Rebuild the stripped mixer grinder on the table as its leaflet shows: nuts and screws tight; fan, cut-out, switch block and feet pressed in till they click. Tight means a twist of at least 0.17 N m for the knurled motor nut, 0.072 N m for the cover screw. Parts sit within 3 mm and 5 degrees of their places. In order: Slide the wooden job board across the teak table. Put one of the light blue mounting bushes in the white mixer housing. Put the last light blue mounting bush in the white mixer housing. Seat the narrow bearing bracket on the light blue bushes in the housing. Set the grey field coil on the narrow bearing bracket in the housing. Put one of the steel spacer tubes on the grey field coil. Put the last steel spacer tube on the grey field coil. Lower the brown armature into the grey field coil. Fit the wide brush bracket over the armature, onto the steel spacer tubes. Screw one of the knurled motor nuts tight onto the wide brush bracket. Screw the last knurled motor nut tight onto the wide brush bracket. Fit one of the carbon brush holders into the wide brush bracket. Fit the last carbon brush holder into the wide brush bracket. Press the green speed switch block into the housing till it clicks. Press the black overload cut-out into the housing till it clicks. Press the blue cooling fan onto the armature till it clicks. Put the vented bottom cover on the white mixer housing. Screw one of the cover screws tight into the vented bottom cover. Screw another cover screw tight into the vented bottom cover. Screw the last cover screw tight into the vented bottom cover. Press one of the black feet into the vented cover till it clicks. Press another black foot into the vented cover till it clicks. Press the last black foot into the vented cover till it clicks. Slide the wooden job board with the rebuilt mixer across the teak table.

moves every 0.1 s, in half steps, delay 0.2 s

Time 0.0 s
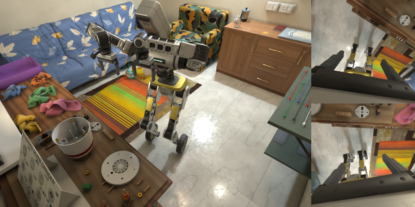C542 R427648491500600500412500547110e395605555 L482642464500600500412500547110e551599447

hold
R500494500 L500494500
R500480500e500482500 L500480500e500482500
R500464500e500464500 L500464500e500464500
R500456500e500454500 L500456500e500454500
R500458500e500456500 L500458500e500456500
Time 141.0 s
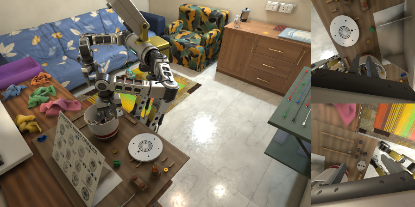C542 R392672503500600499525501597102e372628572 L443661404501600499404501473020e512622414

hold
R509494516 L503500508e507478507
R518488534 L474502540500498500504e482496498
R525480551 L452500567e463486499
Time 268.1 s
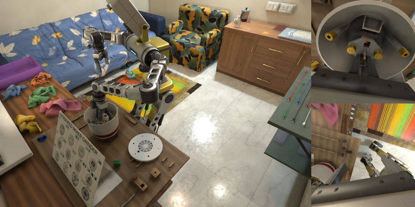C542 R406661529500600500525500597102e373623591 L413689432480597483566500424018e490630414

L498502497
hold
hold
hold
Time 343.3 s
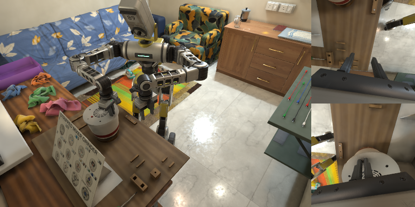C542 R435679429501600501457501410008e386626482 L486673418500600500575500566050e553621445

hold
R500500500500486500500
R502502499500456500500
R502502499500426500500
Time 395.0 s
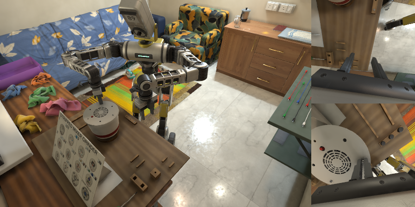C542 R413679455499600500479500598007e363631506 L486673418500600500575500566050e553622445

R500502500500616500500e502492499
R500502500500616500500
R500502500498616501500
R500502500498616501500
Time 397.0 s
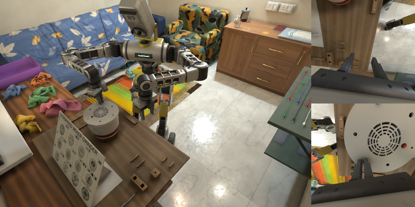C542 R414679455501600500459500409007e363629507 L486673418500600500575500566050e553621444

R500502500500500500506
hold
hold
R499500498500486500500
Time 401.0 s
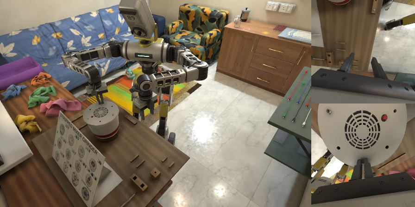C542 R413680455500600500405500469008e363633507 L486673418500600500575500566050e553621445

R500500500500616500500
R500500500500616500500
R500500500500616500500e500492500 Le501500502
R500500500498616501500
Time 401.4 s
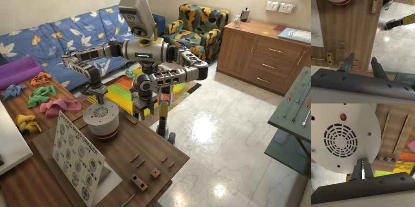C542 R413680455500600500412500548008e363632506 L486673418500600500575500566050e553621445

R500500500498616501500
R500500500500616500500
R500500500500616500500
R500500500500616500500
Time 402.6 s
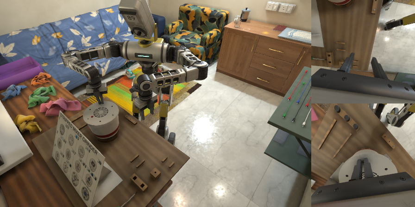C542 R413680455500600501600500509008e364631506 L486673418500600500576500566050e553621445

R499500498500616500500
R499500498500616500500
R499500498500616500500
R499500498500616500500e502494499
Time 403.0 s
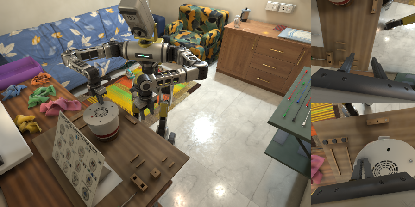C542 R414680455501600501572500431008e363630507 L486673418500600500575500566050e553620445

R499502498500618500500 Le499506498
R499502498501610502500
R499502498501588502500
R499502498500562500500
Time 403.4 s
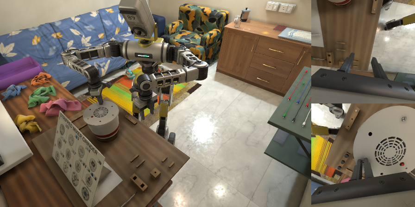C542 R414680455501600500496500400008e363629507 L486673418500600500576500566050e553621445

R499502498500532500500
hold
hold
R500500500500498500510
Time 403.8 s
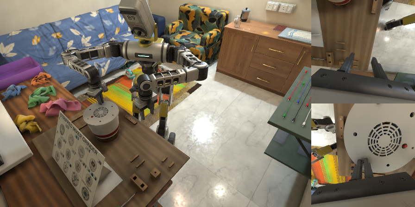C542 R414680455501600500459500409008e363630507 L486673418500600500575500566050e553621444

R500500500500498500505
R500502500500496500500
R500500500500472500500e498492504
R500500500500440500500
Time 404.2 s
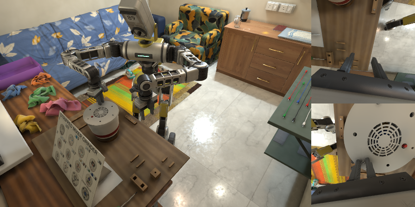C542 R414680455501600500459500409013e363630507 L486673418500600500575500566050e553621444

R500500500500410500500
R500500500500392500500
R500500500500386500500
R500500500500384500500
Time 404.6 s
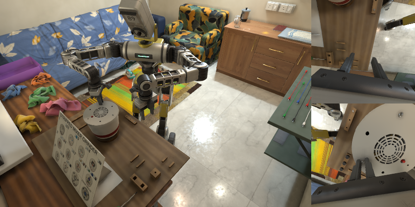C542 R413680455500600500518500402013e363629507 L486673418500600500575500566050e553622445

R500500500500382500500
R500500500500382500500e498500501
R500500500500382500500
R500500500500382500500
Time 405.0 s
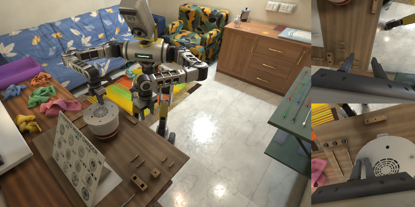C542 R413680455500600501581500441013e363630507 L486673418500600500575500566050e553622445

R500500500500382500500
R500500500500382500500e502496499
R500500500502382499500
R500500500502384499500
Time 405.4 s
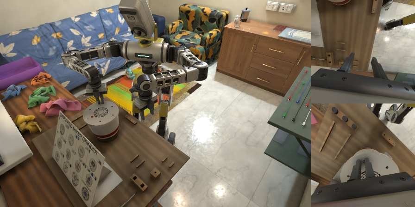C542 R413680455500600500597500523013e363631506 L486673418500600500575500566050e553621444

R500500500500384500500
R500500500500382500500
R500500500500382500500
R500500500500382500500e500500500
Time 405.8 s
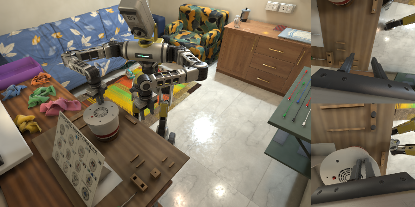C542 R413680455499600500546500589013e364631506 L486673418500600500575500566050e553621445

R500500500500382500500
R500500500500384500500
R500500500500400500500
R500500500500424500487
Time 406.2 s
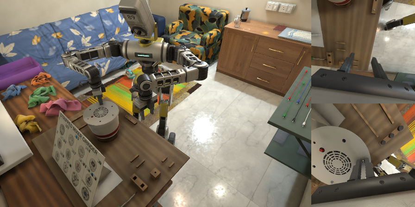C542 R413680455499600500462500592013e363631506 L486673418500600500575500566050e553621444

R500500500500454500500
hold
hold
hold
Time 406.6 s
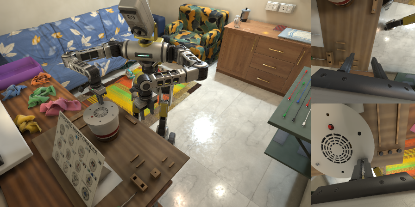C542 R413680455499600499423500564008e363632507 L486673418500600500575500566050e553621444

R500502500500526500500
R500502500500556500500e500492500 Le501500502
R500502500500582500500
R500502500500598500500
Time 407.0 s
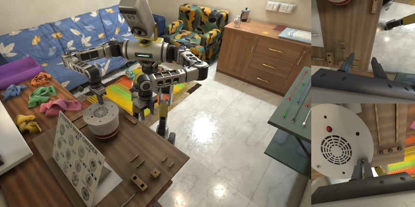C542 R413680455499600499432500573007e363632507 L486673418500600500575500566050e553621444

R500502500500606500500
R500502500500608500500
R500502500500608500500
R500502500500608500500e502492499
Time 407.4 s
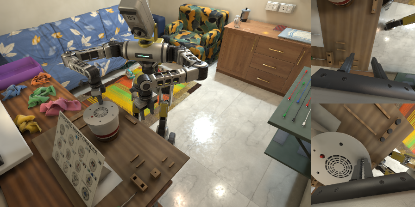C542 R413680455499600500497500600007e363631506 L486673418500600500575500566050e553621445

R500502500500608500500
R500502500500608500500
R500502500500608500500
R500502500498608501500
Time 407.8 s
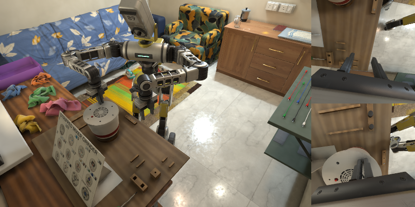C542 R413680455500600501576500565007e364631506 L486673418500600500575500566050e553621445

R500502500498608501500
R499502498500608500500
R499502498500608500500e498492504
R499502498500608500500
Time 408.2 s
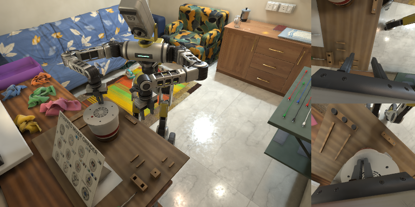C542 R413680455500600501600500501007e363631506 L486673418500600500575500566050e553621445

R499502498500608500500
R499502498500608500500
R499502498498594501500
R499502498498572501500
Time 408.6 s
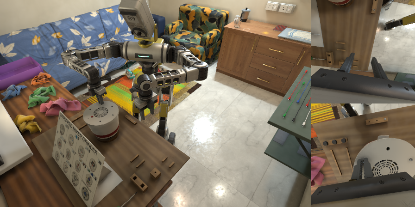C542 R414680455501600501571500429007e363630507 L486673418500600500575500566050e553621445

R499502498500542500500
R500502500500518500500
hold
hold
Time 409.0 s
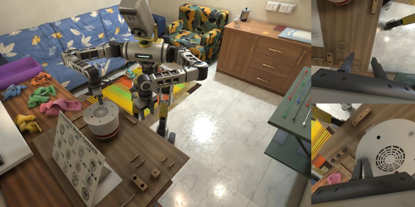C542 R413680455501600500533500406007e363630507 L486673418500600500575500566050e553621445

R500502500500524500500
R500502500500552500500
R500502500500572500500
R500502500500580500500e502490499
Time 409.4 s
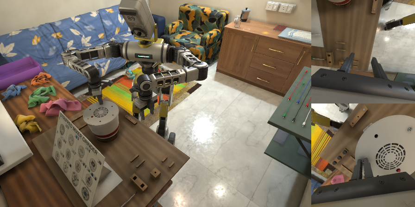C542 R413680455500600500521500402007e363630507 L486673418500600500575500566050e553621445

R500502500500570500500
R500502500500554500500
R500502500500532500500
hold
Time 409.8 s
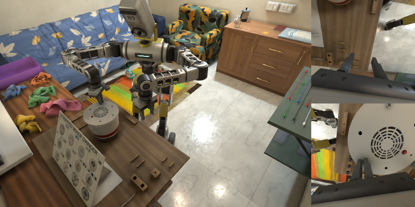C542 R413680455500600500470500405008e363629507 L486673418500600500575500566050e553621445

hold
hold
R500502500502498499510
R500502500502498499507
R500502500500500500500
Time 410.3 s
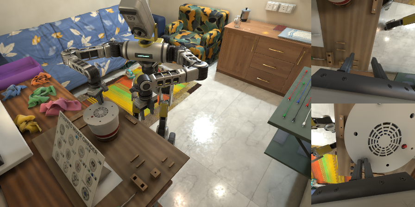C542 R413680455500600500461500408008e363629507 L486673418500600500575500566050e553621445

hold
hold
hold
R500484500
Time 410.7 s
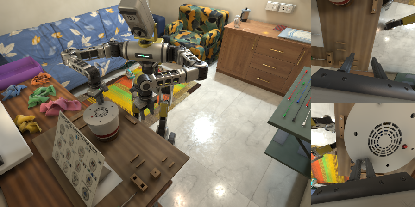C542 R413680455500600500461500408015e363629507 L486673418500600500575500566050e553621445

R502472499500496500500
R506476498500480500500
R513492498500462500503
R520500501500446500500
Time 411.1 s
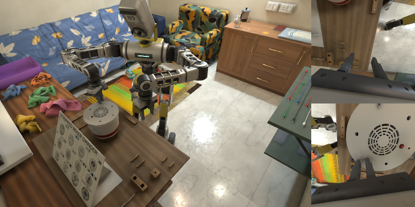C542 R414676455500600500463500407015e363628507 L486673418500600500575500566050e553621445

R526500502500436500500
R526500499500432500500
R526500499500432500500
R524500500500432500500
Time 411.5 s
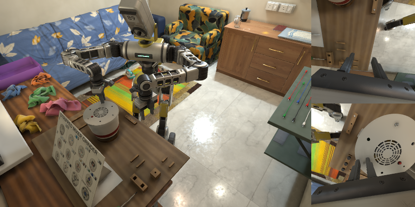C542 R418676455500600500504500400018e365628504 L486673418500600500575500566050e553621445

R526500502500430500500
R526500502500430500500
R526500499500430500503e510494486
R526500499500430500500
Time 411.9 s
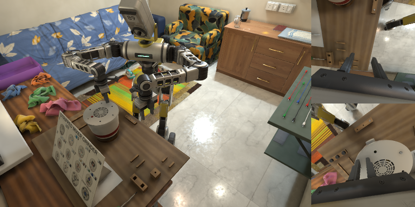C542 R424676455500600500553500415018e367628501 L486673418500600500575500566050e553621445

R524500500500432500500
R526500502502432499500
R526500502502430499500
R526500499500430500500
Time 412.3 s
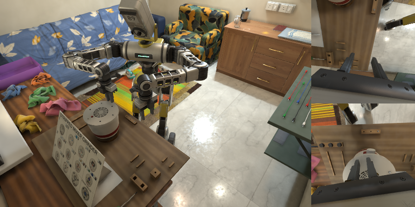C542 R429676455500600500588500452021e370628497 L486673418500600500575500566050e553621445

R526500499500432500500
R526500499500432500503
R524500500499430498500
R524500500499430498500
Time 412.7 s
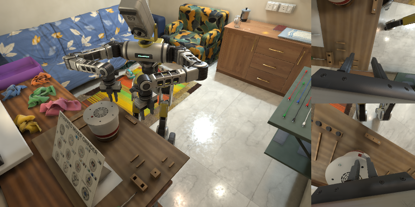C542 R435676455500600501600500508023e374629492 L486673418500600500575500566050e553621445

R527500501500430500500
R526500499500432500500
R526500499500432500500e514498485
R524500500500430500503e517494486
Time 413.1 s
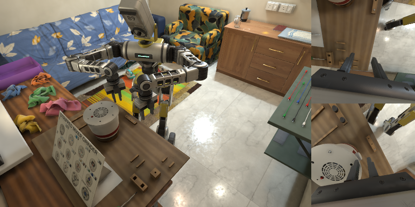C542 R441676455500600500583500556024e378630488 L486673418500600500575500566050e553621445

R526502502500430500500
R526500502500430500500
R526498499500430500500
R526500499500432500500
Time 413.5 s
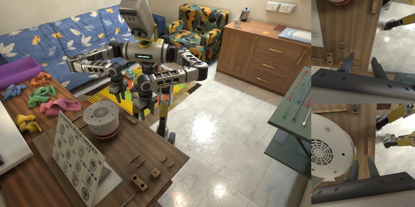C542 R446676455500600500550500587027e380629486 L486673418500600500575499566050e553622445

R526502499500432500500
R524504500500430500500
R523506501502430499503
R522510500502432499500
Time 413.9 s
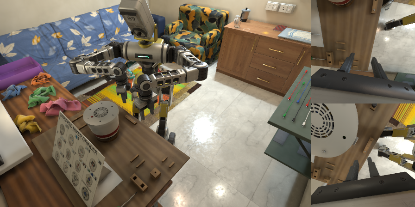C542 R451676455499600500501500600027e385630483 L486673418500600500575500566050e552621445

R519516499500432500500
R517524500500430500500
R516530501500430500500
R513536501500430500500
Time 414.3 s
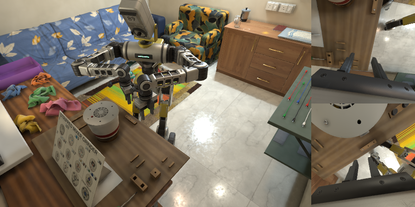C542 R456679455500600500452500587030e388632480 L486673418500600500575500566050e552621445

R512542499500430500500
R509550499500430500500e502518499
R506558501500432500500
R503564501499432498500
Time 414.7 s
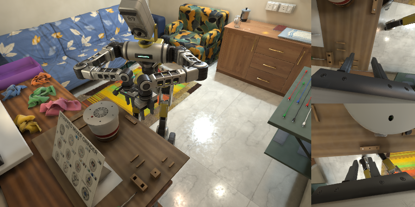C542 R459689455499600500411499546030e391637479 L486673418500600500576500566050e553621445

R501570502500430500500
R500570500500430500500
R500570500500432500500
R500564500500440500500
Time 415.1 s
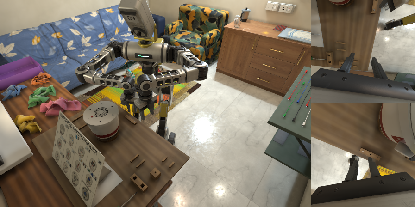C542 R459701456500600500400500503030e391642479 L486673418500600500575500566050e553621445

R500554500500452500500
R500544500500470500500
R500534500500484500500
R500520500
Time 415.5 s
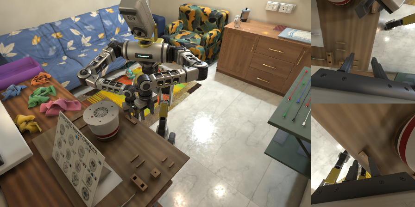C542 R459715455500600500407500462030e392649480 L486673418500600500575500566050e553621445

hold
hold
hold
R498510501
R499522503
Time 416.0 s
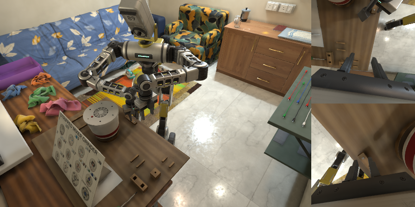C542 R459718455500600500409500460030e392650480 L486673418500600500575500566050e553621445

R499526503
R500522500501500497500
R500516500
R498512501
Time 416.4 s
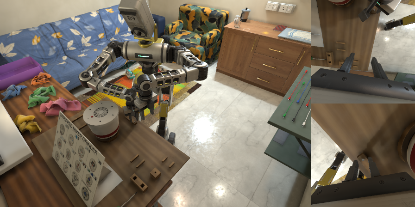C542 R459722456500600500409500460030e393652480 L486673418500600500575500566050e553621445

R500506500
hold
hold
hold
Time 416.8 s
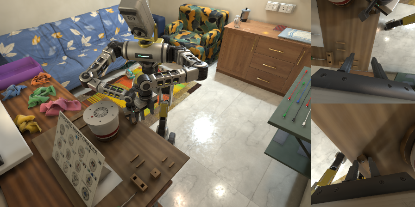C542 R459724456501600500408501460030e392653481 L486673418500600500575500566050e553621445

R500500500499500503470
R502500499
hold
hold
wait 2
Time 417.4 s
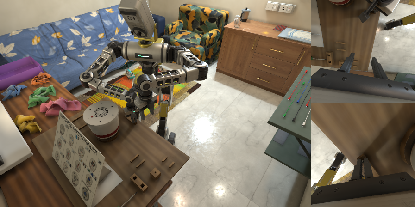C542 R459724456500600500408500460007e393653480 L486673418500600500575500566050e553621445

hold
R498482501
R500462500
R500446500500502500500
R500436500
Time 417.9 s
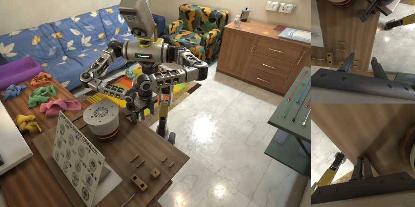C542 R459723456500600500408500460007e393652480 L486673418500600500575500566050e553621445

R500418500500504500500
R500404500500506500500
R500398500
R499396498500504500500
